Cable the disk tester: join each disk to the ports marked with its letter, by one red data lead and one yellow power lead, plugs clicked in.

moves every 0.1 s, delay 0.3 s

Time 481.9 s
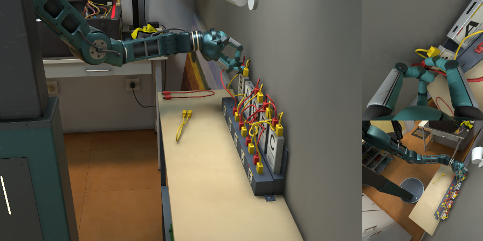C528 R547624579582556505444583496013t500516618i512507649m489507649e439593535

R500501500
R500500500
hold
hold
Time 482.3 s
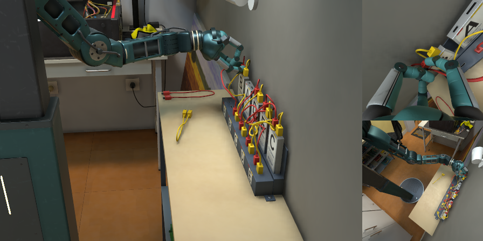C528 R546624579582557505443582495013t500517618i512507650m488507649e439593535

Ri496498496m504498496
Ri510506499m489506498
Ri511506498
R499501500i511507498m489506497
Ri511506501m491505501
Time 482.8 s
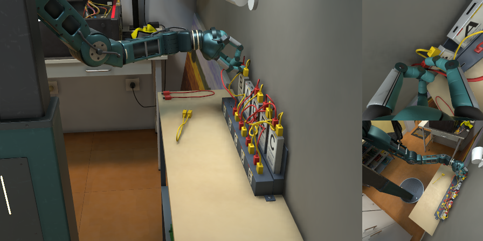C528 R546624579582558505443582495014t500517618i513508649m487507649e438594535

Ri508504504m496502502
Ri501500505m499500503
Ri492495503
Ri489494502
